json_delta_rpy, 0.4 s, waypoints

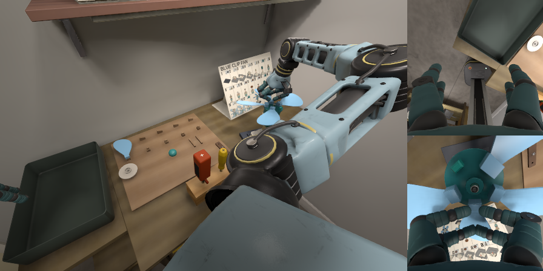R 125 -749 1017, 14 -13 -98, 82 58 3, 10, tips 19 -13 107, 19 13 107, -19 5 108, -19 -5 108. L 510 46 1077, 0 0 -100, 0 -100 0, 112, tips 19 66 131, 19 -66 131, -19 -66 131, -19 66 131. Base. Head -62 45. Camera 90 -73 1403, 33 -62 -71, -88 -47 0

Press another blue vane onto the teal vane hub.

{"right": {"position": {"x": -6.8, "y": -3.2, "z": -3.9}, "rotation": {"roll": 0.0, "pitch": 0.1, "yaw": -7.9}, "grip": 0.00, "thumb": {"thumb_x": 0.0, "thumb_y": 6.9, "thumb_z": -4.0}, "index": {"index_x": 0.0, "index_y": -10.3, "index_z": -6.2}, "middle": {"middle_x": 0.0, "middle_y": -9.8, "middle_z": -7.9}, "ring": {"ring_x": 0.0, "ring_y": 9.8, "ring_z": -7.9}}, "left": {"position": {"x": 0.2, "y": -0.7, "z": 0.4}, "rotation": {"roll": 0.0, "pitch": -0.1, "yaw": 0.0}}, "base": {"forward": 0.0, "left": 0.2, "turn_left": 0.0}}
